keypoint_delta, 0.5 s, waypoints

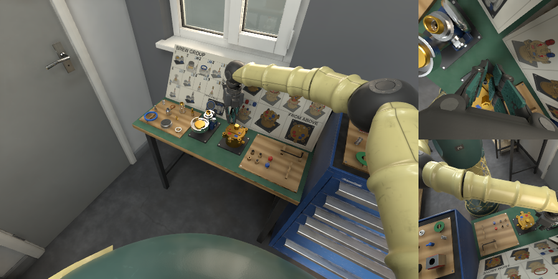R 103 631 716, 0 100 0, 99 0 11, 15. Camera 1472, 0 74 67, 100 0 0

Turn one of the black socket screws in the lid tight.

R488502493520499491480499512
